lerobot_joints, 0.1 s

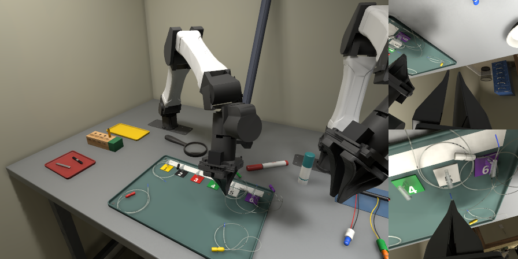R joints 53 34 80 47 102 52, 344 76 31, 36 13 -93, -2 99 13, 0. L joints -10 -11 115 54 61 -52, 352 296 127, 40 -43 -81, 75 67 2, 14. Camera 751 217 422, -77 -44 -46, -49 87 -1
{"right_j1.pos": 53.2, "right_j2.pos": 34.2, "right_j3.pos": 79.9, "right_j4.pos": 47.0, "right_j5.pos": 102.2, "right_j6.pos": 51.6, "right_grip.pos": 0, "left_j1.pos": -9.5, "left_j2.pos": -10.6, "left_j3.pos": 114.9, "left_j4.pos": 53.9, "left_j5.pos": 60.8, "left_j6.pos": -52.4, "left_grip.pos": 18}

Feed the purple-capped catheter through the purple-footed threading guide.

{"right_j1.pos": 53.3, "right_j2.pos": 34.1, "right_j3.pos": 80.1, "right_j4.pos": 46.7, "right_j5.pos": 102.6, "right_j6.pos": 52.5, "right_grip.pos": 0, "left_j1.pos": -9.5, "left_j2.pos": -10.6, "left_j3.pos": 114.9, "left_j4.pos": 53.9, "left_j5.pos": 60.8, "left_j6.pos": -52.4, "left_grip.pos": 18}
